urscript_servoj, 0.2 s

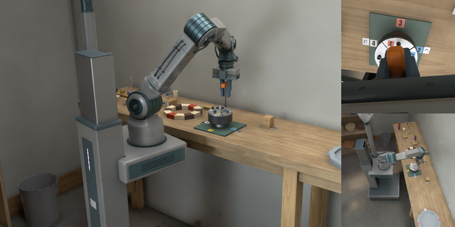R joints 71 39 86 117 138 -67 9, 464 -44 145, -1 1 -100, 42 -91 -1, 17. Torso joints 433. Base. Camera -892 -1448 720, 57 76 -32, 79 -61 -4
servoj([1.2305, 0.6777, 1.5076, 2.0379, 2.4092, -1.1731, 0.1649])
rq_move(215)
set_torso([0.433])
set_base([0.000, 0.000, 0.0000])

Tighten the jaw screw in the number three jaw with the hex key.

servoj([1.2052, 0.5641, 1.4060, 2.0344, 2.5224, -1.1034, 0.5366])
rq_move(255)
